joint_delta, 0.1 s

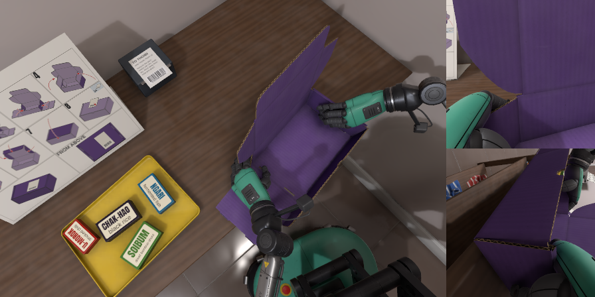R joints 31 39 -33 89 83 -52 -111, 562 -145 790, 67 16 -72, -28 96 -5, 8, tips 17 49 123, 21 70 125, 4 74 125, -12 72 122, -27 88 110. L joints 5 34 -33 112 -21 -40 96, 507 114 779, 47 -47 -75, -87 -42 -27, 32, tips 20 -26 123, 21 -74 126, 4 -74 125, -11 -75 122, -27 -70 109. Torso joints 247. Base. Camera 381 244 1449, 29 -9 -95, -40 -92 -3

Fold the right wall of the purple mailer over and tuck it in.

R500498503493511498485492t498504498i500499500m500501500r500499500l500502499 L481476506481439520516505t495506501i500501500m500500500r499507499l499500500 B500500500
